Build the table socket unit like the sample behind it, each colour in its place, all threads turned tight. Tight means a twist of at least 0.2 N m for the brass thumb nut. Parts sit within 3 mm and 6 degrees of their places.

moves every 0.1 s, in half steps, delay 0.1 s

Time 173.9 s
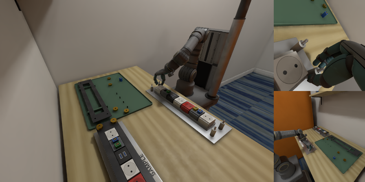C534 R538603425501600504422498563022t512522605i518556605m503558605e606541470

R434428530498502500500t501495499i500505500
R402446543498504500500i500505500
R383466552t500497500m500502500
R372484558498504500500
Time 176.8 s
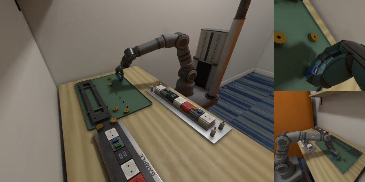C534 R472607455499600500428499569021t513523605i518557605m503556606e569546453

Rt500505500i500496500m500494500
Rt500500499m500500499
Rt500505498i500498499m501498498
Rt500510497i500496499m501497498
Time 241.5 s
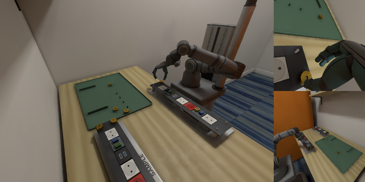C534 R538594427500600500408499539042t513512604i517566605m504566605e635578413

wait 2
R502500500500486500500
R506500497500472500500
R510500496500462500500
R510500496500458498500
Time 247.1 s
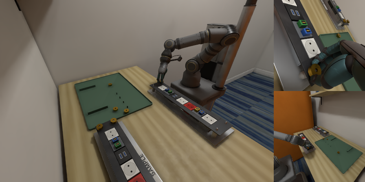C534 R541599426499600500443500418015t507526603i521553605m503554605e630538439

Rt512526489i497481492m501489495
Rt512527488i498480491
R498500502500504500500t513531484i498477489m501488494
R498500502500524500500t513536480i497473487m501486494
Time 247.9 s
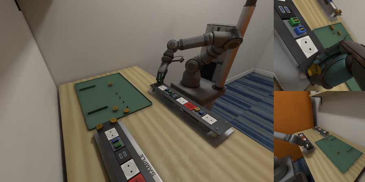C534 R541599426499600500428500431015t508526603i518554605m504554605e635544436

Rt516537478
hold
hold
hold
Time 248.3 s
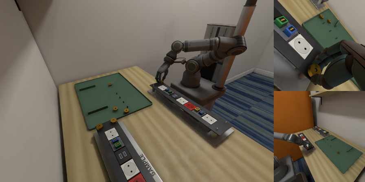C534 R541599426499600499414499449015t507526603i519553605m504554605e640550431

Rt518537478
Rt515530486i498479491m500488495
Rt506511498i499492498m500496499
Rt499500500i499501500m500501500
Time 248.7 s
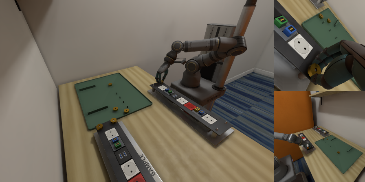C534 R541599426499600499414499449015t507526603i521553605m504554605e640550431

Rt498499500i496502500m500502500
R500500500t499498500i498502500m500502500
Rt501498500i499502500m500502500
Rt502493500i499505500m500505500
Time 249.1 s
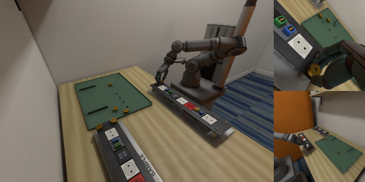C534 R541599426499600499414499450020t506524604i520556606m504556606e640551431

Rt504489500i499510499m500510499
Rt504491500i498509499m500508499
Rt504495501i499504500m500504500
hold
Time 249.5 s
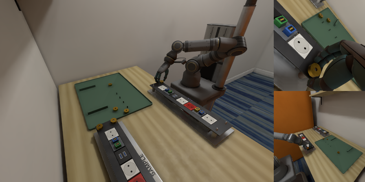C534 R541599426499600499414499450037t509515604i519565605m504564605e640551431

hold
Rt501501500
R498498500
hold
R498496500
R496492501
R486472500
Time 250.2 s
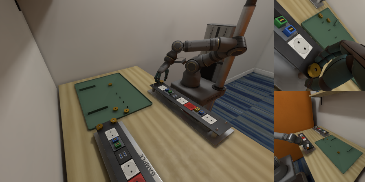C534 R541599426499600499414499450039t512514604i518565606m504565605e640551431

R469454497
R435452497
R400464499
R373480504
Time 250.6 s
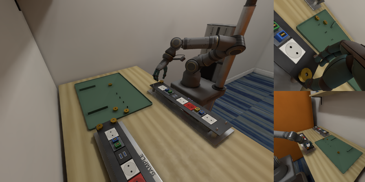C534 R535593425499600500414499450038t512514604i518565606m504565605e632546430

R359490506500500500500t501501500i500498500m500498500
R354494511500498500500t501506499i500495499
R352496513t500501500i500498500e354468525
R351496517e353488521
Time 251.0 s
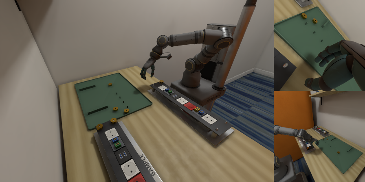C534 R517591426500600500414501450035t513516604i518563605m504564605e615539432

R351496519498496502500e356510511
R352498523t500499500e355530507
R354500527498496502500e355546509
R355502533498494502500e353560519
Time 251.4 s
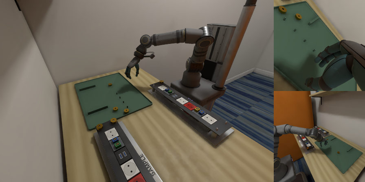C534 R494590429500600500414500448035t513516604i518563606m504563605e592539434

R356504537498492502500
R357508541498492500500
R363514542498490500500
R391534539498490500500
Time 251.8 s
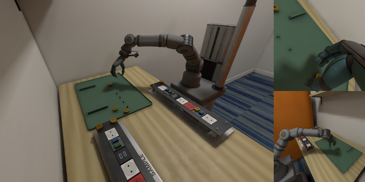C534 R471590434499600500416500445035t513515604i518563606m504563605e569549439

R422552532498490500500
R457546520
R479530510
hold
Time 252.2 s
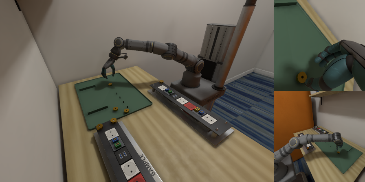C534 R456595439500600500419500441035t513515604i518563606m504563605e553561450

hold
hold
hold
hold
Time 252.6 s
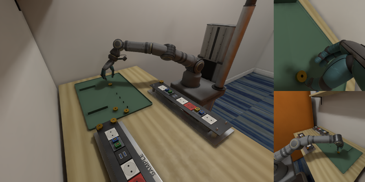C534 R455597440499600500420499441035t513515604i518563606m504563605e552562451

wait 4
R500518502
R502536502
R502552502502500498500
R502556500
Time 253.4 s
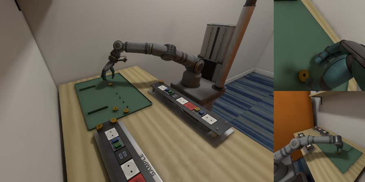C534 R456601440500600500419499441035t513515604i518563606m504563605e553562449

R500550500
R500540500t500502500i500497500m500497500
R500528500t500505500i500494500m500495500
R500518502m500495500
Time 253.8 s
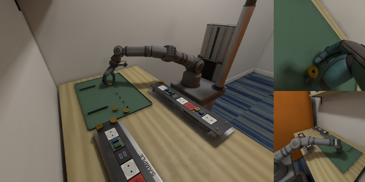C534 R456608440500600500419500441033t513516604i518561606m504562605e552563448

R500510500t500504500i500494500m500495500
Rt500504500i500494500m500495500
Rt500504500i500494500m500495500
Rt500504500i500494500m500495500
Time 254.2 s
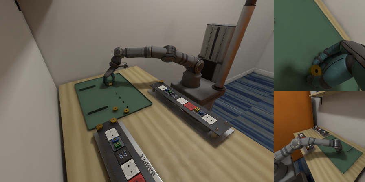C534 R456610440500600500419500441021t513521604i518554606m504555605e552564447

Rt500501500i500498500m499500500
Rt501506498i499496498m500499499
Rt501512497i499493497m500498498
Rt501515496i499491497m500496498
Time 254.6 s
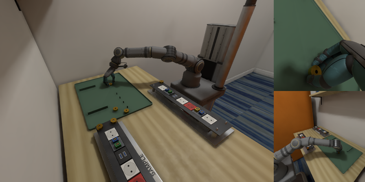C534 R456610440500600500419500441019t513522604i518552606m503554605e552564447

R500494502500498500500
R502470500500494500500i500490497m500495499e497500505
R508442499500486500500e498494514
R527424493500474500500
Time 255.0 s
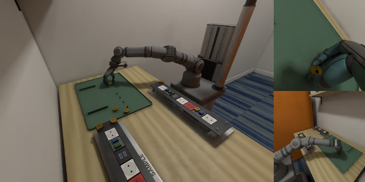C534 R456608440500600500421500439017t512523604i518551606m503554605e552564448

R549420488500462500500
R572432480500454500500
R589446475500450500500
R600464471500448500500
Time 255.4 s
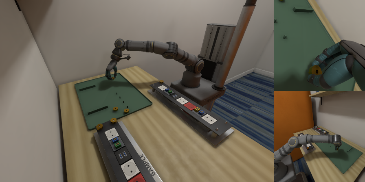C534 R465595437500600501437500423017t512523604i519551605m503554605e557556448

R606476470500448498500
R610486469500448498500e563446477
R610492469500448498500
R610496469500448498500
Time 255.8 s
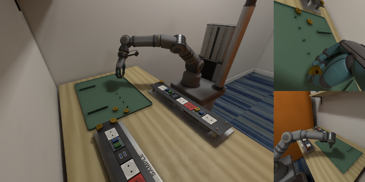C534 R480592432500600501458500409017t512523604i519551605m503554605e564549445

R610498469500448498500
R610500469500448498500
R612500467500446498500
R610500467500446498500e562464506
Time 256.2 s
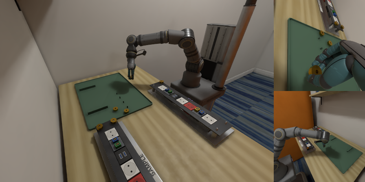C534 R497592427499600500484500401017t512523604i519551605m503554605e574541444

R610500469502448498500
R610500469502448498500
R608502469502448498500
R602508470500450498500
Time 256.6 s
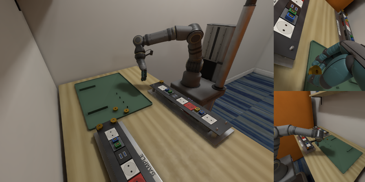C534 R515592422499600501513501401017t512523604i519551605m503554605e584535446

R589512475500454498500
R562510483500468500500
hold
hold
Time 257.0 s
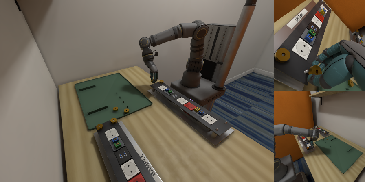C534 R528593418499600500535501406017t512523604i519551605m503554605e591531450

hold
hold
R500506500
R500512500498500502500
R500514500
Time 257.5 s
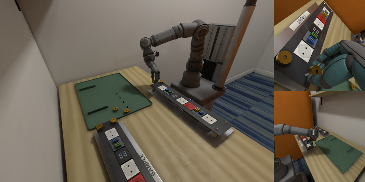C534 R529594418499600501537501407017t512523604i519551605m503554605e592531451

R500512500
R500510500500500502500
R500510500
R500510500
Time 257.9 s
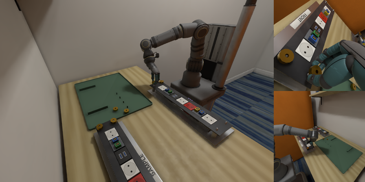C534 R529596418498600500537501407017t512523604i519551605m503554605e592531451

R498510500
R498510500
R498508502
hold
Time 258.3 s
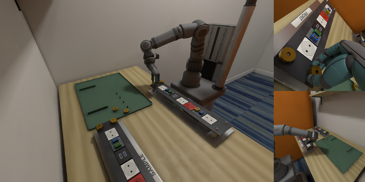C534 R529598418498600500537501407017t512523604i519551605m503554605e592531451

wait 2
Rt501507499i499496499m500497499
Rt500499500i500499500m500499500
Ri500501500m500501500
R498500500t500498500i500501500m500502500
R494504501500496498500t500498500i500502500m500502500
R492506499499492494500t500497500i500503500m500503500
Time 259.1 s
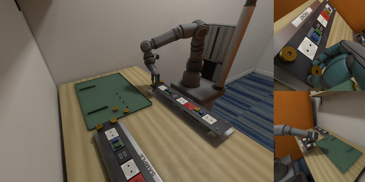C534 R529598418498600500537501407021t512521604i519553606m503556606e592531450

R492506499t500492500i500512499m500508500
Rt501491500i499515499m500510500
Rt501494500i499510499
Ri499504500
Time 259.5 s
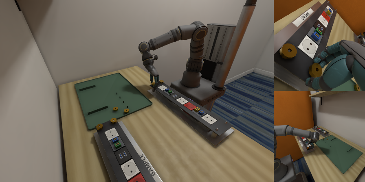C534 R528599418500600500540500408036t512515604i519563605m503563606e590532448

hold
Ri500499500
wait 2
R507494493496500499500e503500495
R514490485491498495500e508498501
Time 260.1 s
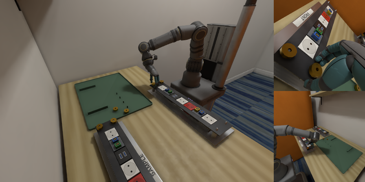C534 R528599418500600500540500408042t513512604i518566605m503567606e590533448

R521490482
R524494486
R526498487498500498500
R526498483
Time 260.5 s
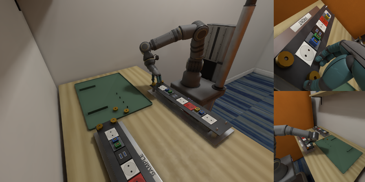C534 R531598415502600496540496409044t513510605i518566605m503567606e591532448

R520500474t500504500
R513498467t500506500
R500500464t499507500
R486500466t497508499
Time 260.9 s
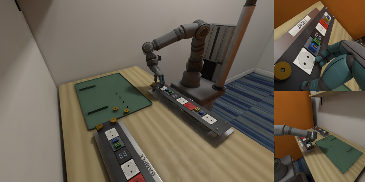C534 R534598412502600496540495409046t516508605i518566605m503567606e593531450

R473500474t495507499
R463500488
R463502506t493501500
R467502520t494497500
